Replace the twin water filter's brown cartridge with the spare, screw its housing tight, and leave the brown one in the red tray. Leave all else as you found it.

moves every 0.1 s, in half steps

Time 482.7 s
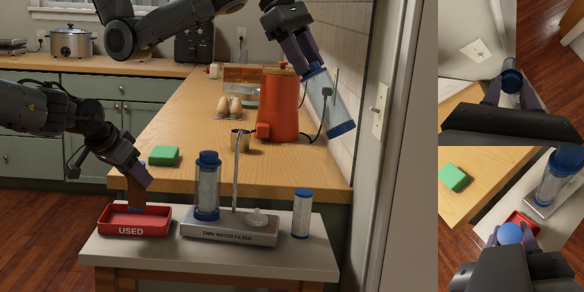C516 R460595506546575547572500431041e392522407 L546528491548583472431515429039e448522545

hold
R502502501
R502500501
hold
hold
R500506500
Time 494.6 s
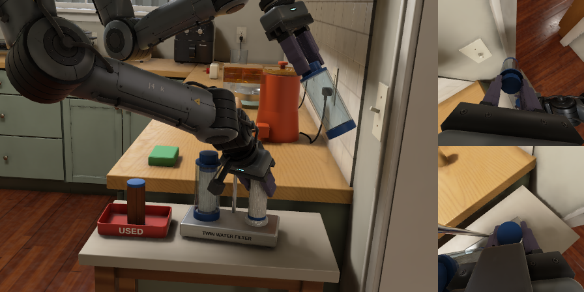C516 R527595500538574556583500444048e442519419 L546528491548583472431515429039e448522545

hold
R500500500
hold
R498498499 L500502500
R495496493 L489506501500498503500
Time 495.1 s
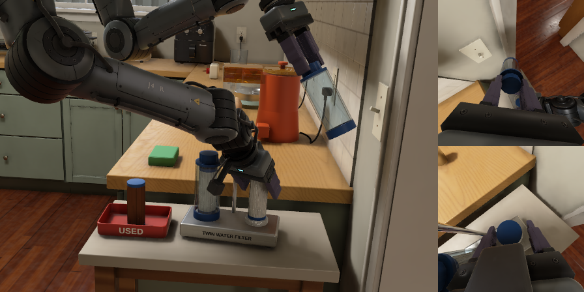C516 R526595499537574555583500444066e442519419 L546528491548583472431515429039e448522545

R490494484 L474512507504498508500
R480490471 L452526516506496515500
R472484455 L434536522509494520500
R463480440 L421546526511494524500
R458480431 L420552531512494527500
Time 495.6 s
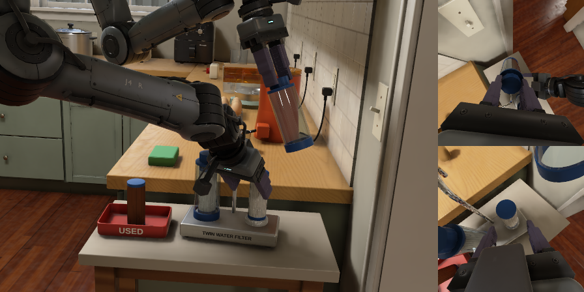C516 R519591487538574555583500444066e435518408 L529538497533592481432509427039e445525553

R453486427e456478430 L429550528510494526500
R451488426 L443544524509496520500
R449490426 L466530514506498512500
R446494429 L484518508502498507500
R454496436 L493508502
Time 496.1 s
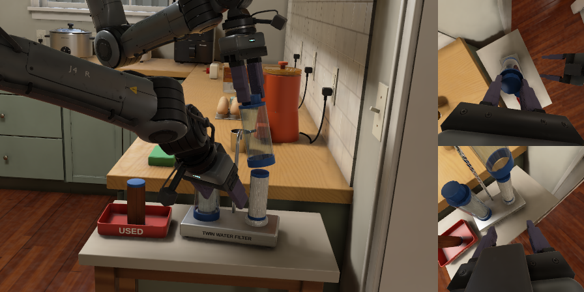C516 R505588467537574555583500444066e421511390 L518546501521597487434504425039e440527557

R464496446 L499502502502500501500
R476496463
R486498476
R493500489
hold
